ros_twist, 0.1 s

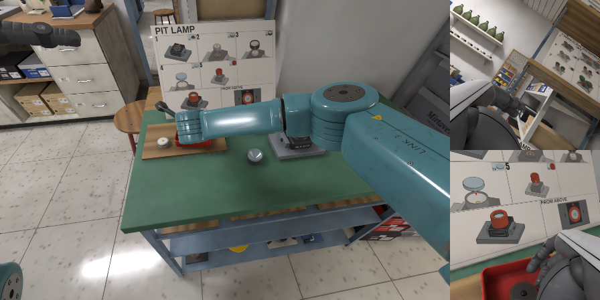R 699 -43 35, 49 37 -79, 60 -80 0, 25, tips 16 19 106, 17 75 108, 6 44 74. L 514 103 402, 44 -90 -7, -86 -40 -31, 96, tips 15 12 123, 21 -106 124, 4 -106 125. Base. Camera 201 -21 454, 65 -18 -73, -27 -96 0

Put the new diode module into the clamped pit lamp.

right_twist: {linear: {x: 0.000, y: -0.001, z: 0.109}, angular: {x: 0.00, y: 0.00, z: 0.00}}
right_gripper: {position: 0.025}
right_thumb: {thumb_x: 0.000, thumb_y: 0.000, thumb_z: 0.000}
right_index: {index_x: 0.000, index_y: 0.000, index_z: 0.000}
right_middle: {middle_x: 0.000, middle_y: 0.000, middle_z: 0.000}
left_twist: {linear: {x: 0.000, y: 0.000, z: 0.000}, angular: {x: 0.00, y: 0.00, z: 0.00}}
left_gripper: {position: 0.096}
left_thumb: {thumb_x: 0.000, thumb_y: 0.000, thumb_z: 0.000}
left_index: {index_x: 0.000, index_y: 0.000, index_z: 0.000}
left_middle: {middle_x: 0.000, middle_y: 0.000, middle_z: 0.000}
cmd_vel: {linear: {x: 0.000, y: 0.000}, angular: {z: 0.00}}
